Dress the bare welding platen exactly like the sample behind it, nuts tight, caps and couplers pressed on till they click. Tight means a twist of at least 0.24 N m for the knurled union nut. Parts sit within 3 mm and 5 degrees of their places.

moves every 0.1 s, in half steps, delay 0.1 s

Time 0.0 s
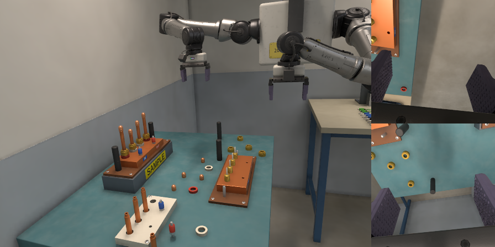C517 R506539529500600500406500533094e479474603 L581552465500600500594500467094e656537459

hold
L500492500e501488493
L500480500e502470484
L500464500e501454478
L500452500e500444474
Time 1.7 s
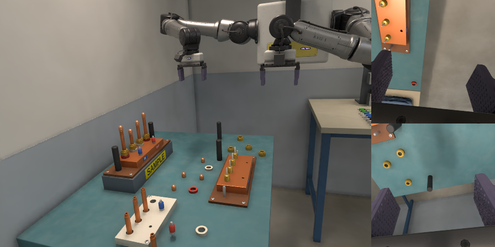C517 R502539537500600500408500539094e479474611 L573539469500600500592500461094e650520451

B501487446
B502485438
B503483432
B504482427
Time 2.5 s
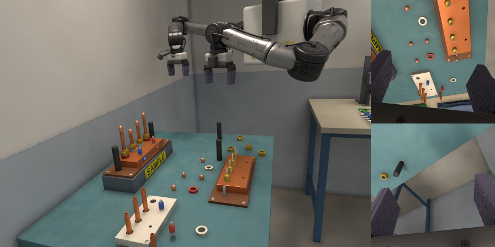C517 R486539587500600500428500570094e492474666 L528539498500600500572500430094e591520454

B510480417
B511482418
B512484420
B512485424
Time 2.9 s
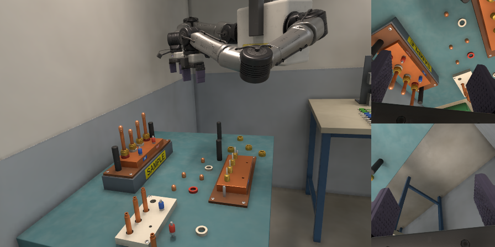C517 R484539620500600500447500585094e510474696 L503539524500600500553500415094e554520466

B512486429
B512488434
B511491441
B510493448
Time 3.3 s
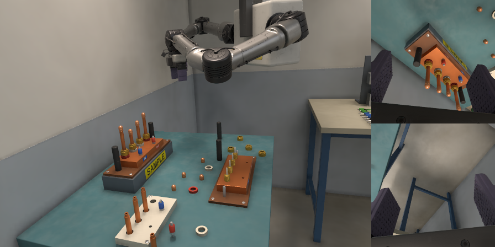C517 R490539650500600500469500595094e530474715 L486539551500600500531500405094e524520481

B508494456
B506495465
B505497475
B503498484
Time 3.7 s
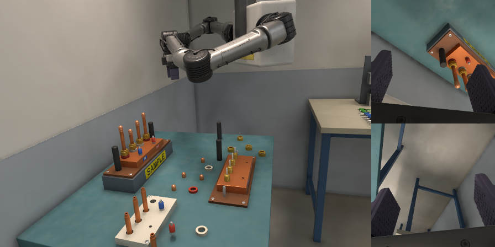C517 R496539663500600500480500598094e545474724 L480539566500600500520500402094e508520493

hold
hold
hold
hold
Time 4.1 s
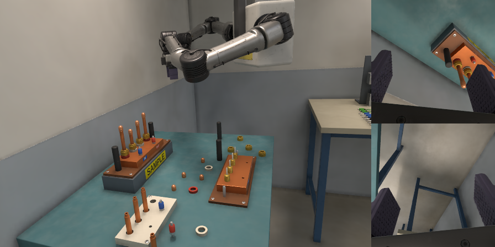C517 R497539665500600500482500598094e548474726 L479539569500600500518500402094e505520496

hold
hold
R500510500e500508500 L500508500e500508500
R500524500e500524500 L500524500e500524500
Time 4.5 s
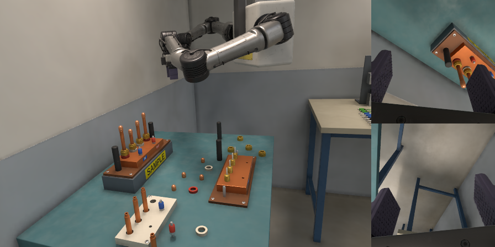C517 R497539665500600500482500598094e548474726 L479539568500600500518500402094e505520496

R500540500e500540500 L500540500e500540500
R500550500e498550501 L500552500e502548499
R500552500e498550501 L500552500e502548499
R500548500e498546501 L500548500e502546499
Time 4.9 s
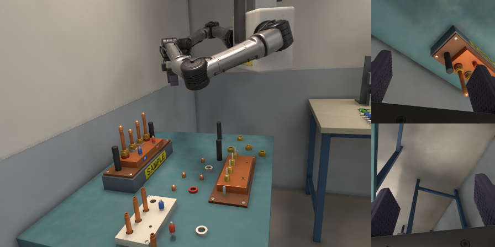C517 R497547665500600500482500598094e548481726 L479547568500600500518500402094e505527496

R500540500e500540500 L500540500e500542500
R500538500e500540500 L500540500e500540500
R500538500e500538500 L500538500e500538500
R502536499e500536500 L502536499e500536500
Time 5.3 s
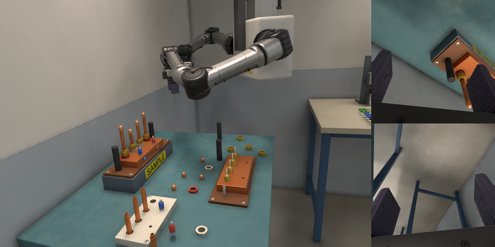C517 R497557665500600500482500598094e548491726 L479558568500600500518500402094e505536496

R500526500e502528499 L500524500e498530501
Re504514498 Le496516502
hold
hold
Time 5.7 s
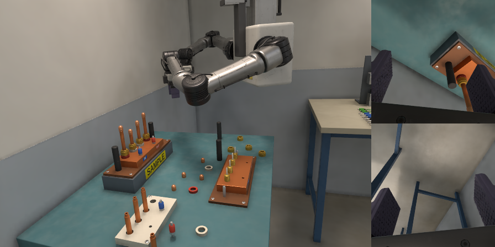C517 R497562665500600500482500598094e548496726 L479562568500600500518500402094e505543496

L500502500
hold
L502498495500500500460
L503484481500502500460e500476478
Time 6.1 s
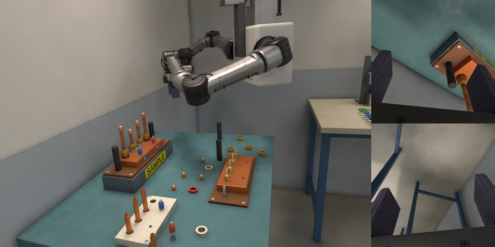C517 R497562665500600500482500598094e548496726 L479562568500600500518500402094e505542496

L507480460500504500460e502452449
L514496425499512498500e516436411
L523518395500520496500e536430380
L526530378501528493500e554450375
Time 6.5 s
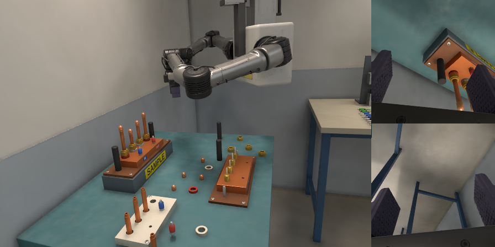C517 R497562665500600500482500598094e548496726 L481560557500600500512500401091e506534485

L529534373501534493465
L529538373499536494500
L529538373498538494500
L528538371498538494500
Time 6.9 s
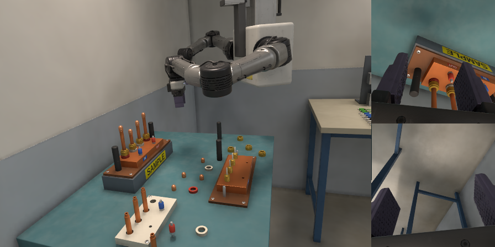C517 R497562665500600500482500598094e548496726 L488567530505600500487500401055e520529461

L526538372498538494500
L526538372497538493500
L526538372497538493500
L528538371498538494500e593486443
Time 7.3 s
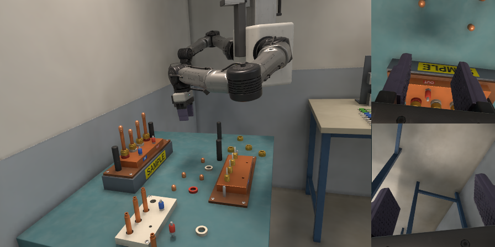C517 R497562665500600500482500598094e548496726 L493574507508600497463500407051e540531444

L528538371496538495500
L525536370496538495500
L526538372496538495500
L526536372494538496500
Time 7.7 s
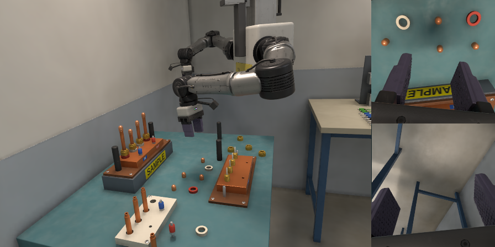C517 R497562665500600500482500598094e548496726 L500583476511599492436501423051e559528434

L528538371494538496500
L525538370494538496500
L525538370495538498500
L523536371495538498500
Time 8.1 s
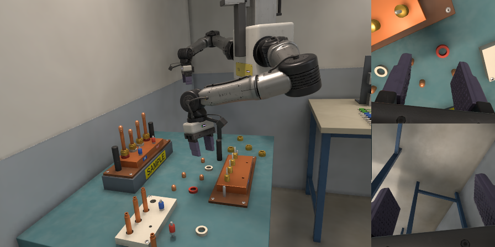C517 R497562665500600500482500598094e548496726 L507591449511598486418501443051e575526429

L526536372495538498500
L523536371493538499500
L523538371493538499500
L523538371493538499500
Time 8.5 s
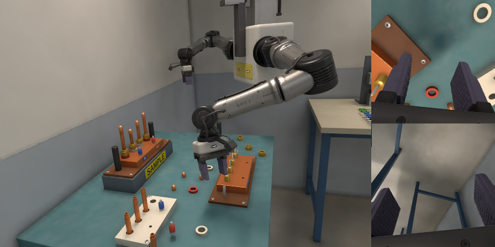C517 R497562665500600500482500598094e548496726 L513599421508598479405501468051e585525428

L523536371494538501500
L524536372494540501500
L522538373494538501500
L520538374494534501500
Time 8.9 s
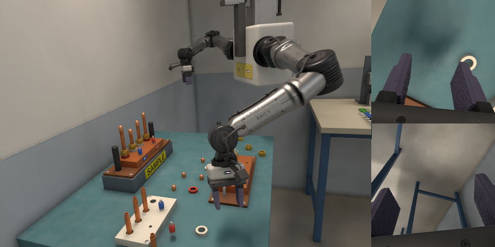C517 R497562665500600500482500598094e548496726 L519607394502597474400501496051e588526428

L517538382494530502500e467522505
L514540401494522502500
L510542426496514502500
L506542458
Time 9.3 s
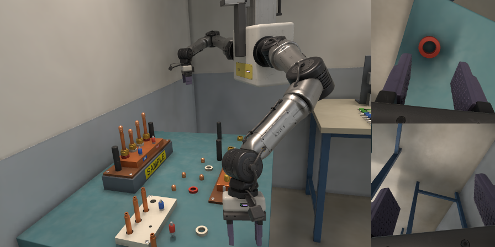C517 R497562665500600500482500598094e548496726 L524615370497596471401501515051e582530429

L501532482
L496518495499500503500
hold
hold
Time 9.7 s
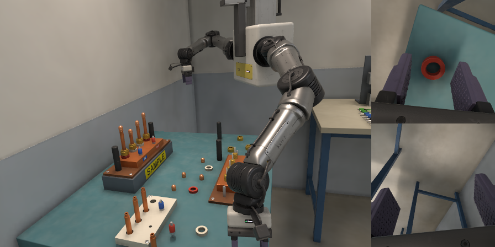C517 R497562665500600500482500598094e548496726 L525621366495596471401500516051e577536431

hold
hold
L498514501
L496526502
L497530503
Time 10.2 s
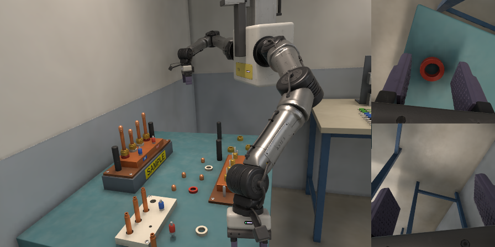C517 R497562665500600500482500598094e548496726 L524622366495595471401500516051e576537431

L499524503500500500460
L502514499500500500460
L502506499500500500460
hold
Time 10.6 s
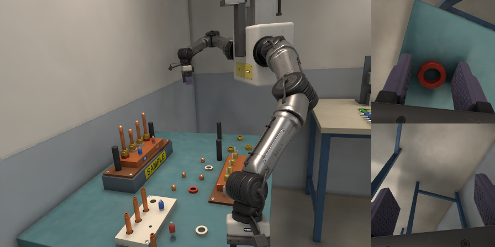C517 R497562665500600500482500598094e548496726 L524627367495596471401500516051e573541432

L498500501
L498500501500500500460
hold
hold
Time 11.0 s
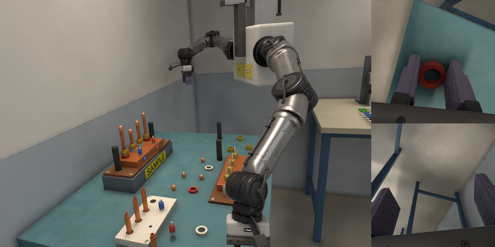C517 R497562665500600500482500598094e548496726 L524627367495596471401500516033e573541432

L500496500
L501478506
L502460519
L504452550500494500500
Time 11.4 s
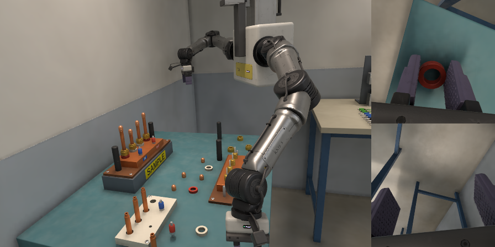C517 R497562665500600500482500598094e548496726 L524624368495595471401500516032e575539432

L505454583502490499500
L505458609502486499500
L505462624502484499500
L504462633502484499500
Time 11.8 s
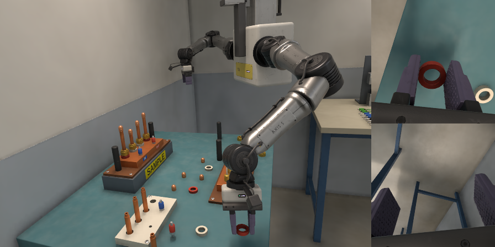C517 R497562665500600500482500598094e548496726 L524615383497595470400500510032e588528428

L506462637502482499500
L506462637502482499500
L506464637502482499500
L505464635502482499500
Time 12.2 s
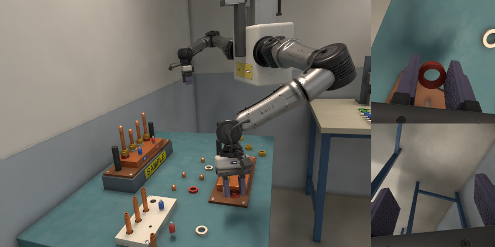C517 R497562665500600500482500598094e548496726 L525606415501595470400500496032e595522428

L507464634500482500500
L505472624499486498500
L504484607501488497500e470512500
L502502577e468510501
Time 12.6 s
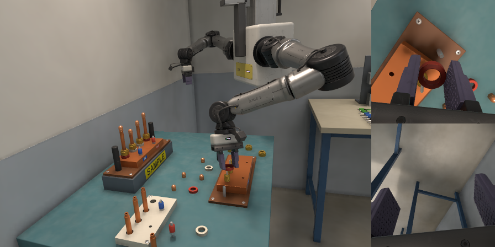C517 R497562665500600500482500598094e548496726 L525599441504595470401500485032e594523428

L502518545502496499500
L502520519
hold
hold
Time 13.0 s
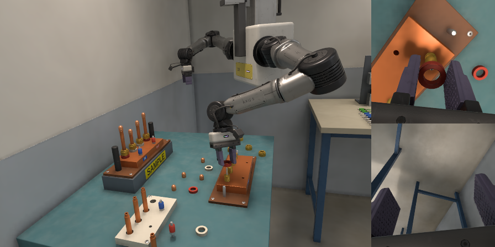C517 R497562665500600500482500598094e548496726 L526602450506596471402500482032e589525428

hold
hold
L500520500
L499538498
L500544500
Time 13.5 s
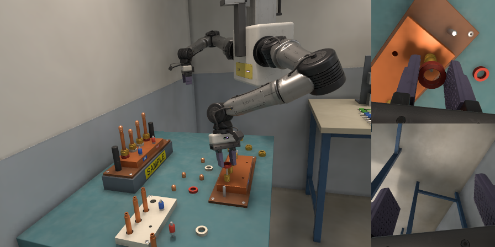C517 R497562665500600500482500598094e548496726 L526603450505596471402500482032e589525428

L500540500
L502536499
L500534500
L500532500
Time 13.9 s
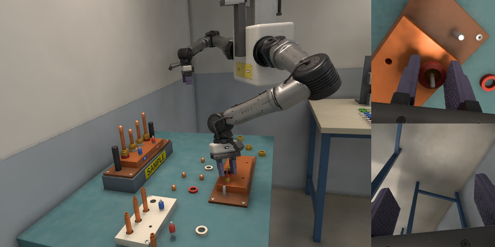C517 R497562665500600500482500598094e548496726 L526612449506596471402500482032e586529428

L500530500
L500518500
L500506500
hold
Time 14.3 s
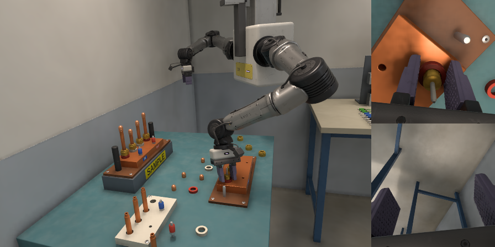C517 R497562665500600500482500598094e548496726 L526617449505596471402500482032e584531429

hold
L500502500500500500514
L500502500500500500512
hold
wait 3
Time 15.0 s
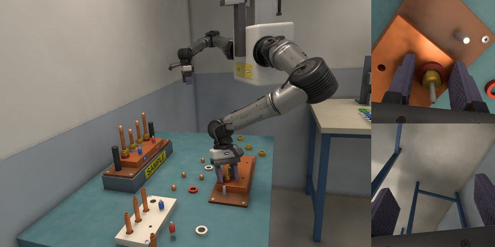C517 R497562665500600500482500598094e548496726 L525617449505596471402500482046e584531429

L503490501
L501472502
L499446498500500500507
L498422496
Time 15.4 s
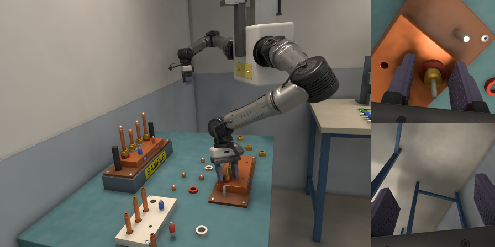C517 R497562665500600500482500598094e548496726 L526615450505596471402500482044e585530429

L488428477503500501500
L467460442507500501500
L450496413513500501500
L440520399518500501500
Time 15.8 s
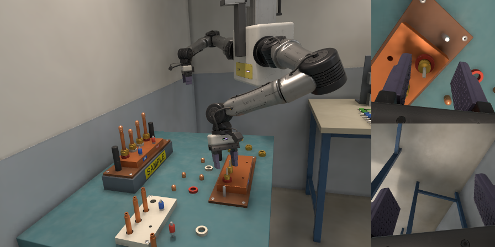C517 R497562665500600500482500598094e548496726 L523602444505596473402500482051e590525428

L441534397519500503500
L441540397518500506500
L441540397518500506500
L440540399517500504500e428530515
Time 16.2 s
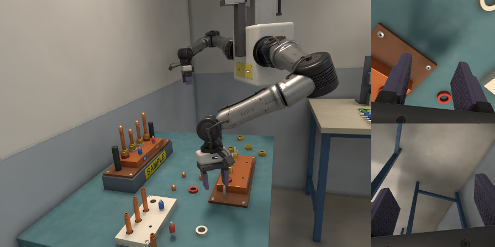C517 R497562665500600500482500598094e548496726 L513607425504599485402501482051e584528428

L446542410514500503500
L456542427512500503500
L473544451508500503500
L486538473503500501500
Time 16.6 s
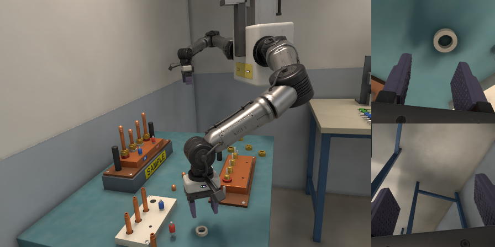C517 R497562665500600500482500598094e548496726 L500616403501600498402500482051e569535432

L493526490500500500500
hold
L500504500
hold
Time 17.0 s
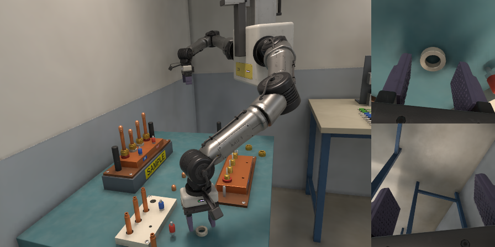C517 R497562665500600500482500598094e548496726 L499622400500600500402500482051e563540435

hold
L500514500
L500526500
L501528502
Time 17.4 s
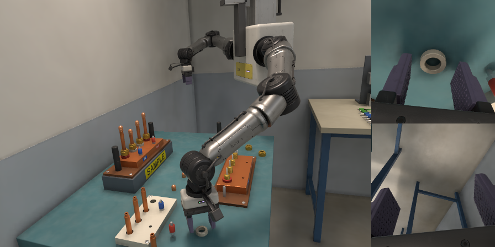C517 R497562665500600500482500598094e548496726 L499624399500600500402500482051e563540435

L501524502500500500460
L500514500500500500460
L500504500500500500460
hold
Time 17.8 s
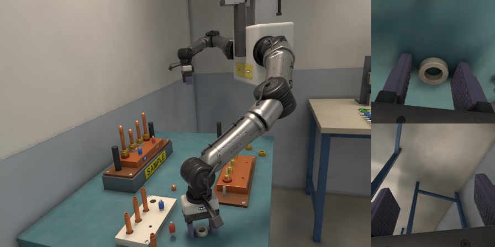C517 R497562665500600500482500598094e548496726 L499628400500600500402500482051e561543437

L502500499500500500460
L500500500500500500460
hold
hold
